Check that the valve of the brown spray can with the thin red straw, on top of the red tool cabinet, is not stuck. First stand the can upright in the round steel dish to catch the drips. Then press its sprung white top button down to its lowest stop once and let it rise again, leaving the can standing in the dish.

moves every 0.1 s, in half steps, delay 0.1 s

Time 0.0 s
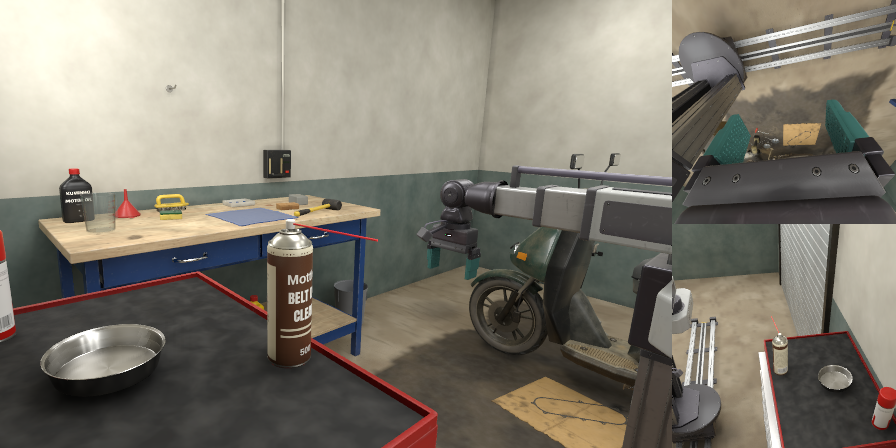C512 R574580497500600500433500574094e591532479

hold
R492500490501502503500
R478500476505504508500
R460498452505506515500
R443498430502508523500
R434494414499510528500
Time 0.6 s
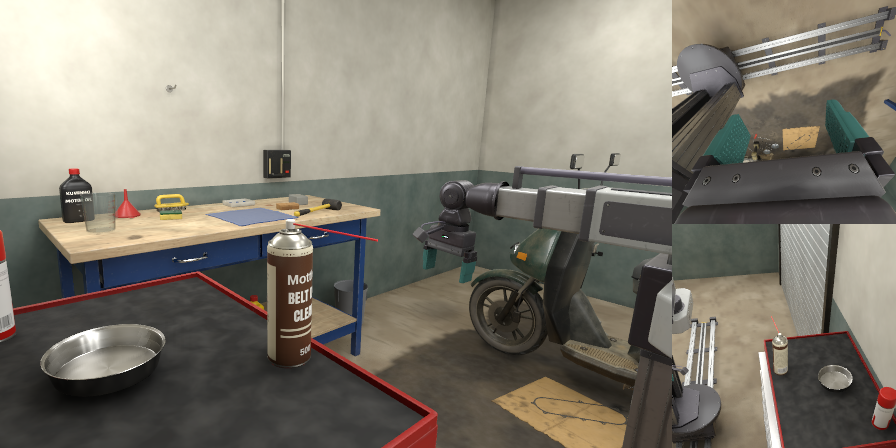C512 R568580490493600502435494576094e590532474

R431492407495510530500
R430490406489510531500
R430486406485510531500
R430482406484508532500
R430478406483508534500
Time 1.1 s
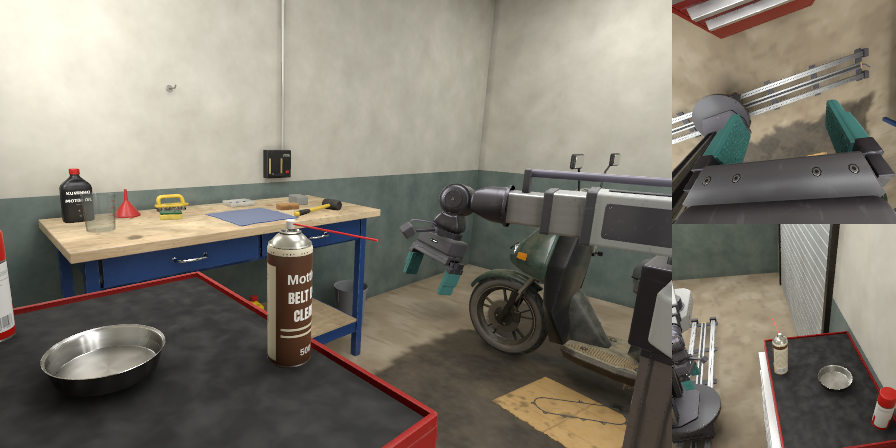C512 R551578467469595497445484582094e587532456

R431474407481508533500
R430470409480508535500
R430466409478508533500
R433464409478506533500
R436460408478506533500
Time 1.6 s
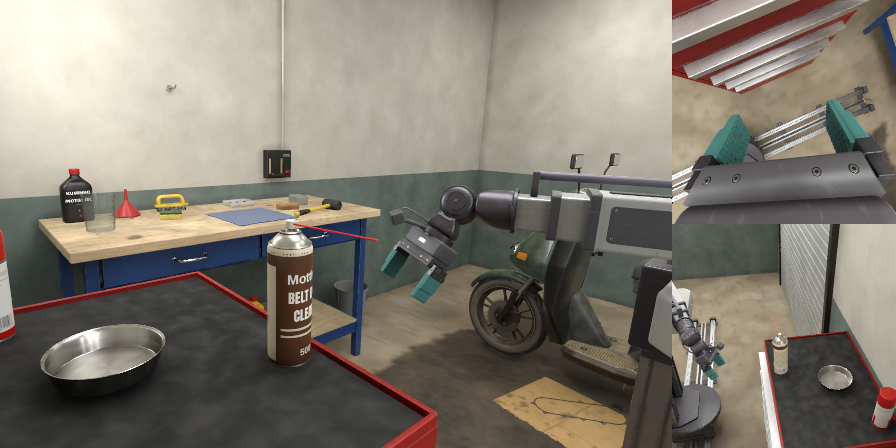C512 R535572447445583488455483588094e584532442

R438458409478506533500
R438454409478506533500
R438452412478506531500
R438450412478506531500
R439448410476506532500
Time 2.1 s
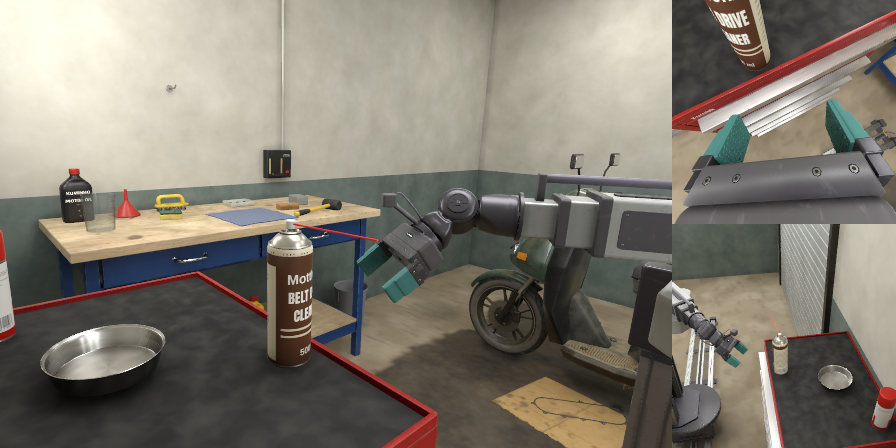C512 R518561422423560478465489593094e580532427

R442446414478506531500
R444446418478506531500
R454452432481504526500
R468464450485502519500
R483478472492500512500
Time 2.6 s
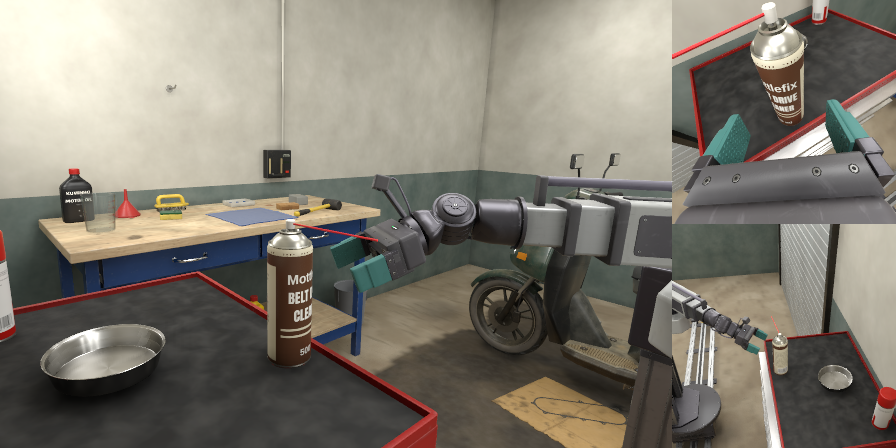C512 R504549403410536474471498596094e573532413

R492488487496500507500
hold
hold
hold
R486506507501500496500
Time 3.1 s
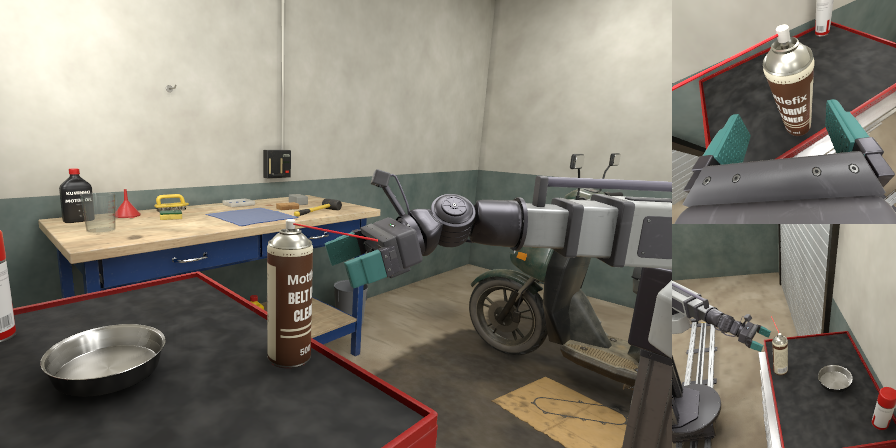C512 R503547400409531473471500596094e572532411

R470514509503500492500
R446514503503500492500
R430508490
R428504482501500498500
R437502480500500500460
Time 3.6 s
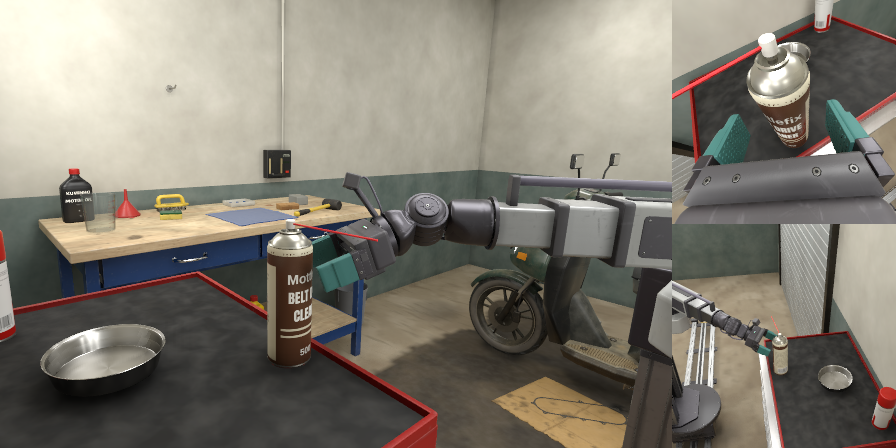C512 R491549400411536473471500596094e562532411

R458500487500500500460
R477500492500500500460
R492500497
R497500501500500500460
R500500500500500500460
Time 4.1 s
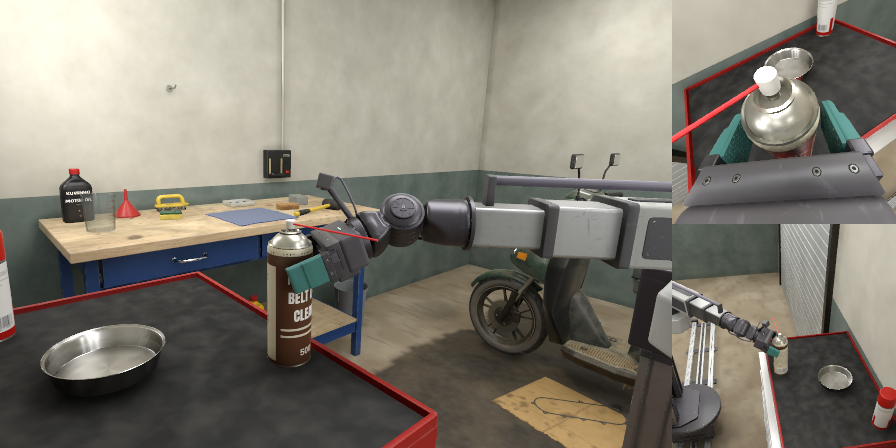C512 R483549398411536473471500596079e552532409

R500500500500500500460
R500500500500500500460
R500500500500500500490
R500500500500500500490
R500500500500500500490
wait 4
R500494500
R500482500e501482498
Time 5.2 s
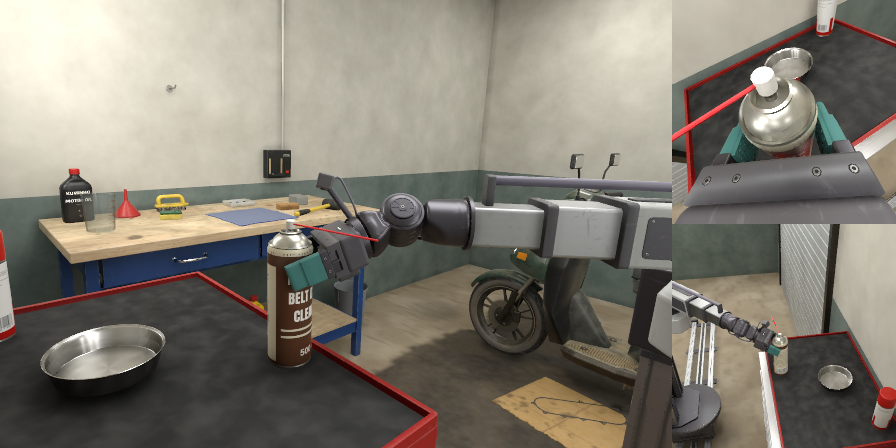C512 R483549398411536473471500596065e552532409

R500464500e501466498
R503448499e503456499
R503440499e504450501
R502444501e503452499
R500456500e500454500
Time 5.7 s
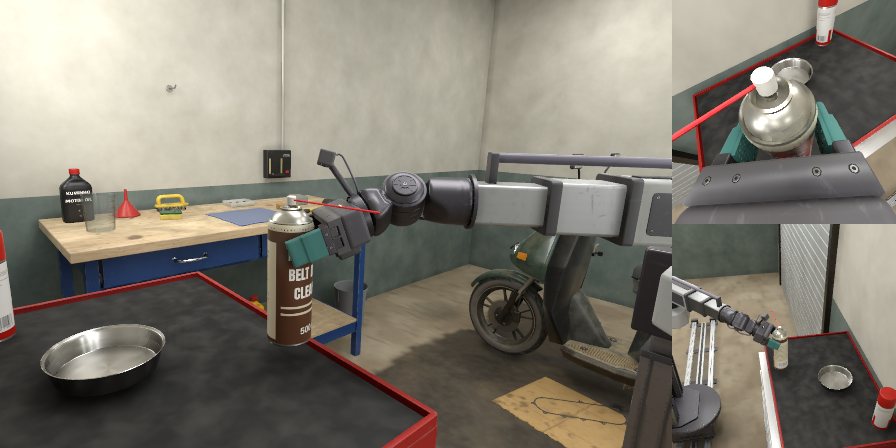C512 R483539398410535473471500596065e552523409

R500472500e498472499
Re500490500
hold
hold
hold
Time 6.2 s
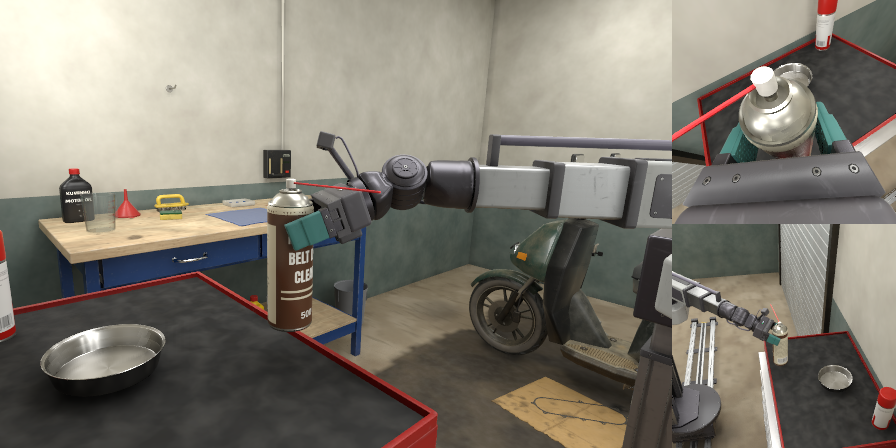C512 R483535398411536473471500596065e552517409

R482500495
R459500490
R429500480
R410500477
R399498472
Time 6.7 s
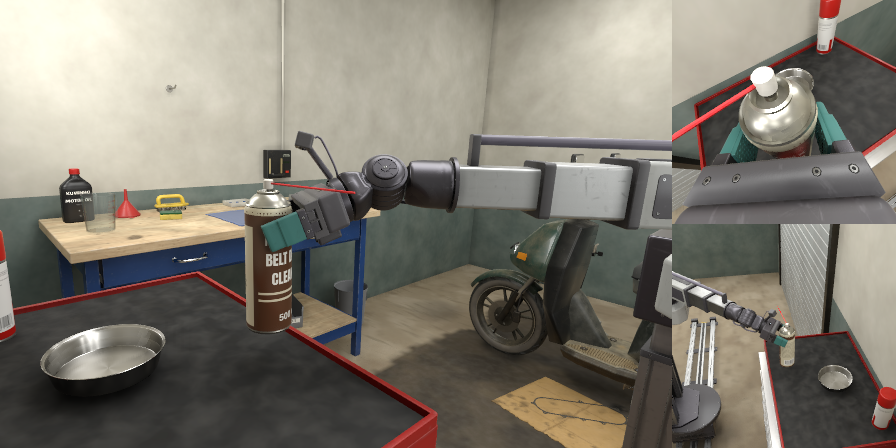C512 R473535395411537473471500596065e544517407

R397500471
R397500471
R396498473
R397498471
R397498471
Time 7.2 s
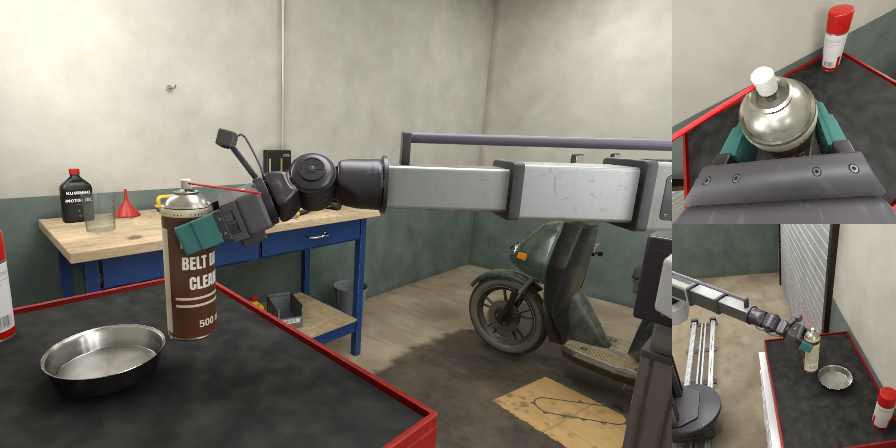C512 R447535388411536473471500596065e518517402

R399500472
R407500475
R428498482
R453498488
R478498493
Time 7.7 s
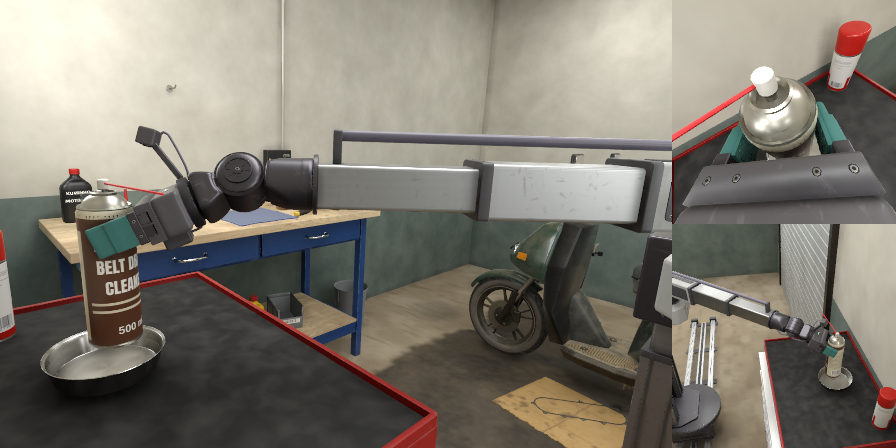C512 R424535382411536473471500596065e494517396

hold
hold
hold
hold
R502504501e502508501
R502516501e502520501
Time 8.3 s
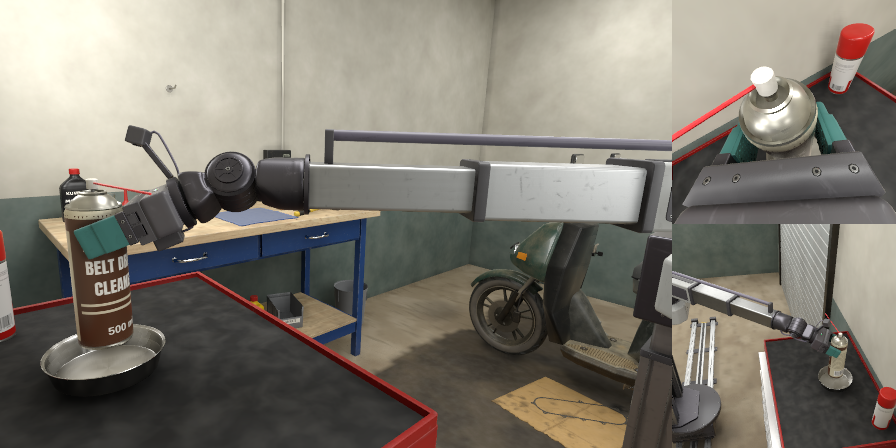C512 R422535382411536473471500596065e491517395

R502534501e500534500
R500546500e500544500
R500548500e500548500
R500540500e500544500
R502522501e500526500
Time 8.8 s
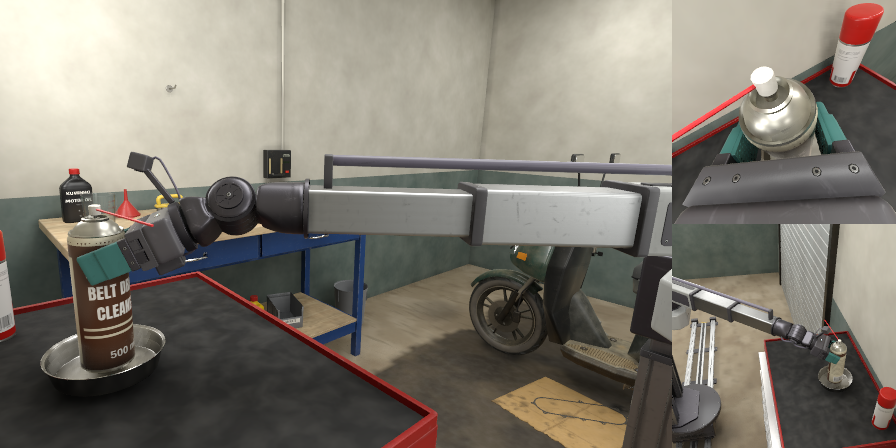C512 R422544382411536473471500596065e491525396

Re500510500
hold
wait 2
R500502500500500500529
hold
hold
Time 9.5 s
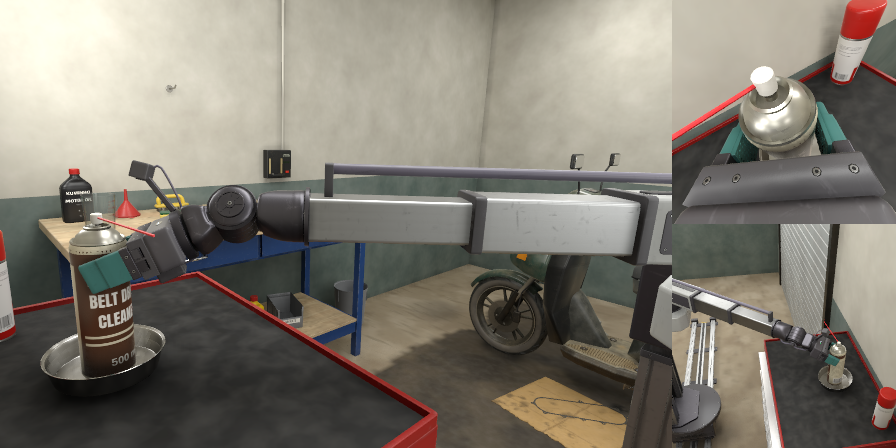C512 R423546382411536473471500596065e491528396

hold
hold
hold
hold
hold
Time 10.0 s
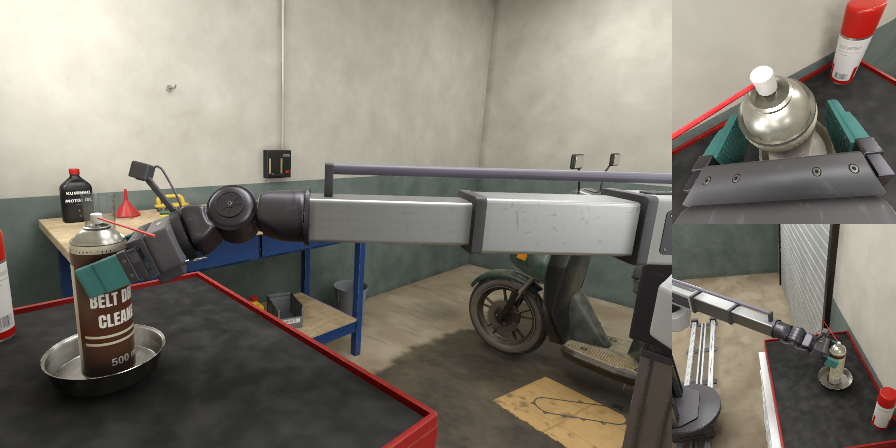C512 R423546382411536473471500596094e491528396

R504500501
R522500507
R545500515
R571500523
R580502524
R568502520
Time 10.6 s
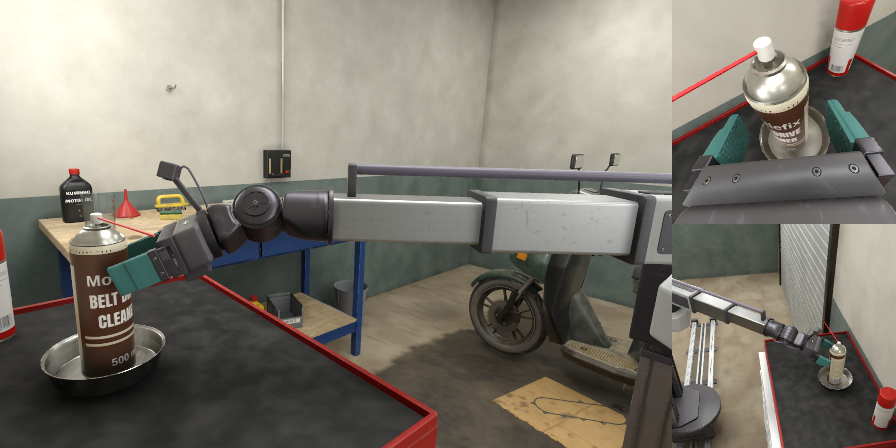C512 R433546385411536473472500596094e499528398

R543500511
R518500505
hold
R499500502
hold
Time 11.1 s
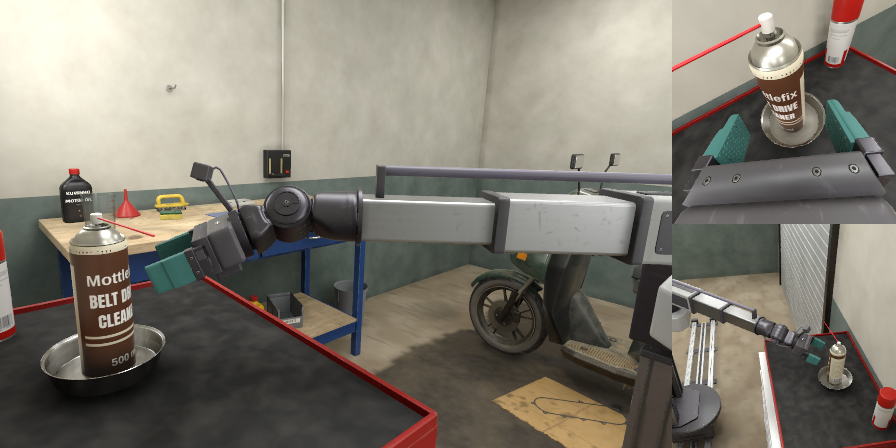C512 R441546387411536473471500596094e509529400

hold
R500496500
R500486500e500486500
R500472500e500472500
R500460500e500460500
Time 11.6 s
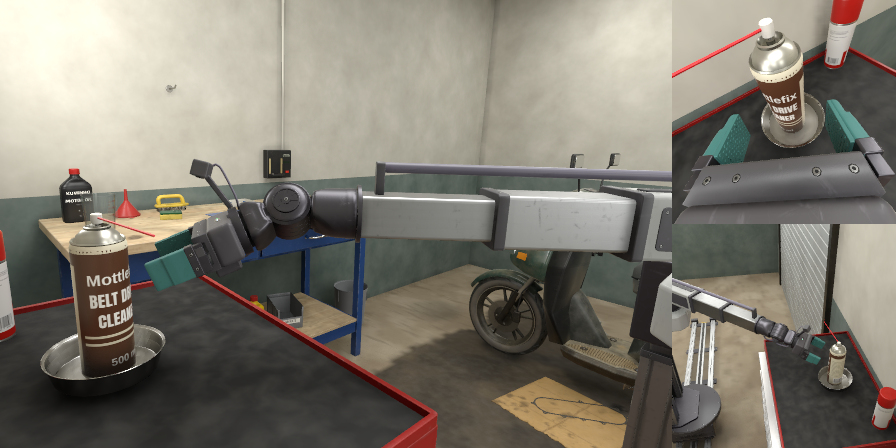C512 R441544387411536473471500596094e509528400

R500450500e503456499
R500440500e503452499
R500440500e503452499
R500442500e503452499
R500444500e502452501
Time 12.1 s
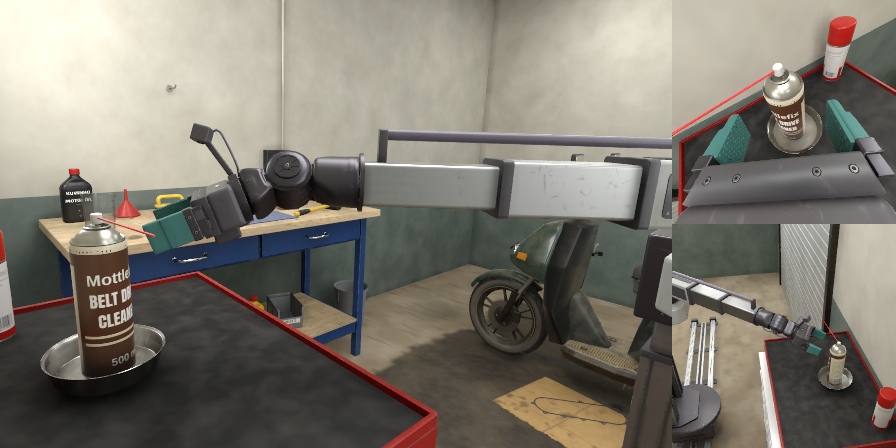C512 R441532387410535473471500596094e510516400

R500446500e502452501
R500446500e500452500
R500446500e500452500
R500446500e501452498
R500446500e500452500
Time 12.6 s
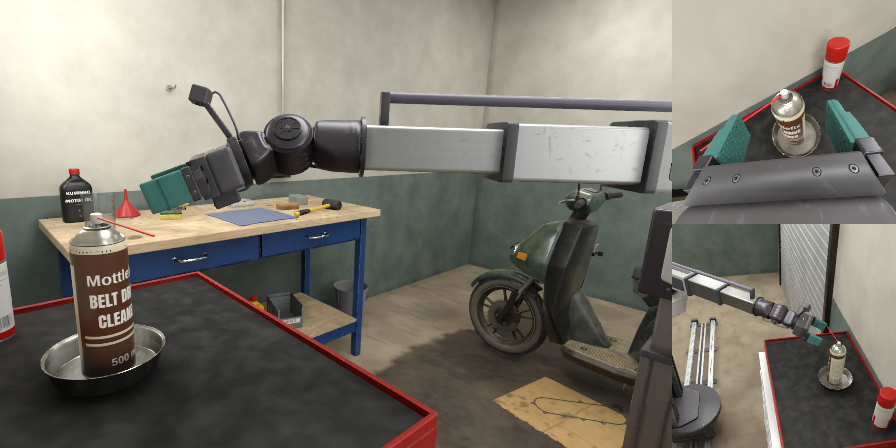C512 R441519387410534473471500596094e510504400

R500446500e500452500
R500446500e500452500
R500448500e500452500
R500454500e498452499
R500466500e498460499
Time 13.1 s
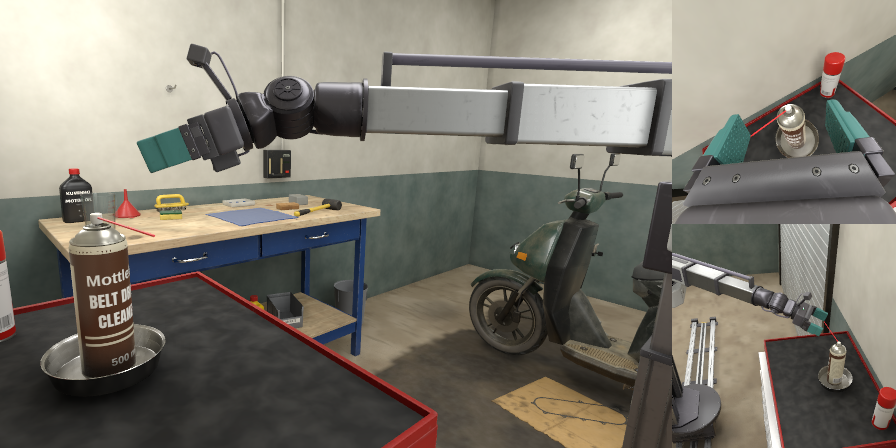C512 R441507387410535473471500596094e510491400

R500482500e498478499
hold
hold
R498502499500500500460
R489508498502504494460
R480518494503506488460
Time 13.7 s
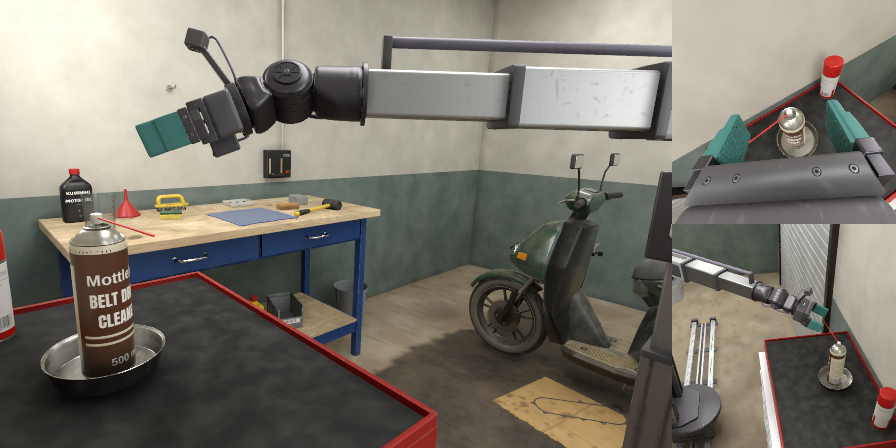C512 R441504387411536473471500596094e509486400

R465532491506510480500
R456542488508514474460
R449546486508518469460
R449546486506518468460
R451544487505516470460
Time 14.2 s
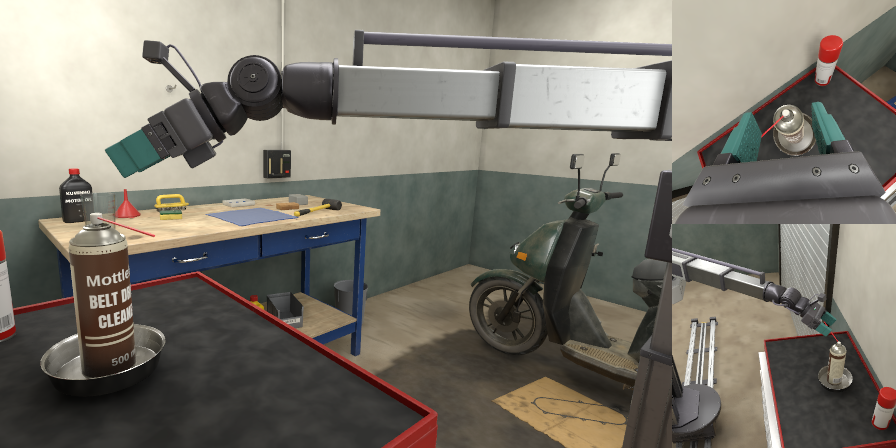C512 R432512385416552484481500598059e498486394

R454540487504516472460
R463530490503512478460
R476520494501508484500
hold
R497504498
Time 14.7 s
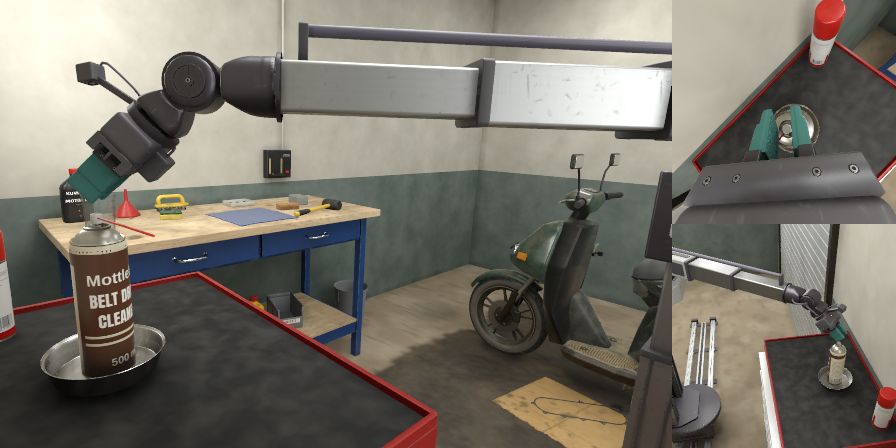C512 R422520383428569494492500600014e482486387

hold
hold
R500500500500500500500
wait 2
R500508500502500494500
R498514499500500488500
R497518498501500484500
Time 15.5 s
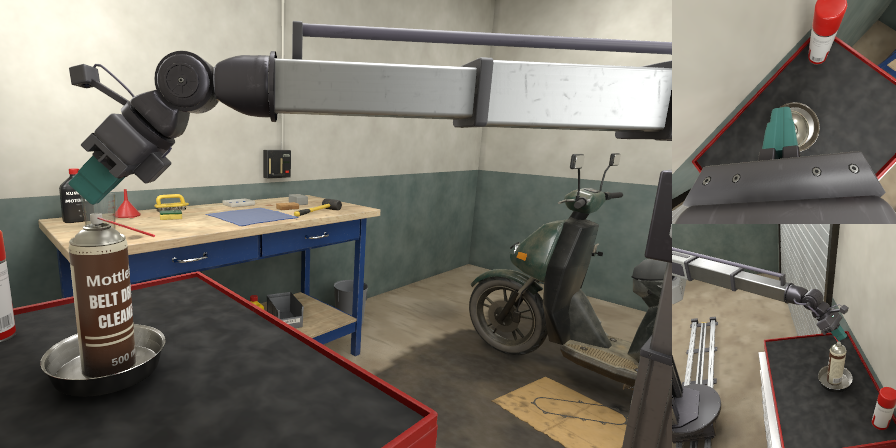C512 R421521382430571495493500600000e480486386

R498518499501500484500
R500516500502500487500
R500510500501500491500
R500508500502500494500
R498506499501500496500
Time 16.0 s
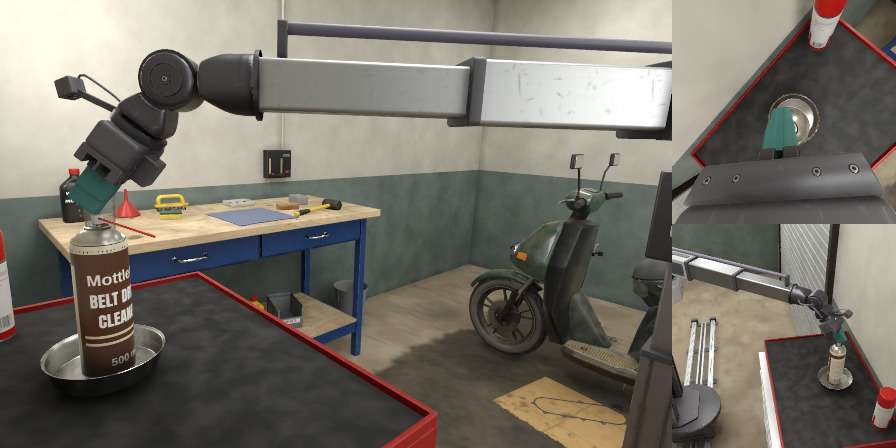C512 R421524382439579496493500600000e476486386

hold
hold
hold
R500504500
R502506501499500497500
hold
